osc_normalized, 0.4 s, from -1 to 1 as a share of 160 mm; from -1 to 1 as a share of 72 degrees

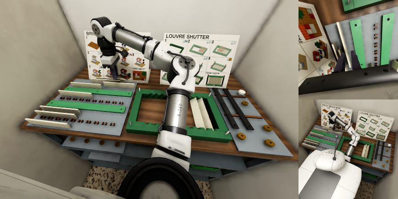R 686 311 925, 0 0 -100, -99 -11 0, 18. Base. Camera 248 18 1240, 68 16 -72, 22 -97 0

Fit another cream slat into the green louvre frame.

[0.073, -0.007, -0.239, 0.000, 0.000, 0.000, 0.67, 0.000, 0.000, 0.000]
